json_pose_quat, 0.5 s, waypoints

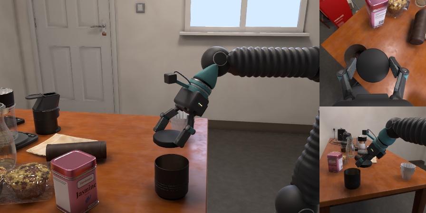R 444 165 119, 49 43 -76, 67 -74 0, 82. Camera 355 867 430, 15 -94 -31, -99 -15 0
{"arm": {"position": [0.444, 0.165, 0.119], "rotation": [0.122, -0.876, -0.336, -0.324], "gripper": 0.082}}

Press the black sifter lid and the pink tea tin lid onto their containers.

{"arm": {"position": [0.431, 0.226, 0.105], "rotation": [0.125, -0.875, -0.337, -0.325], "gripper": 0.068}}
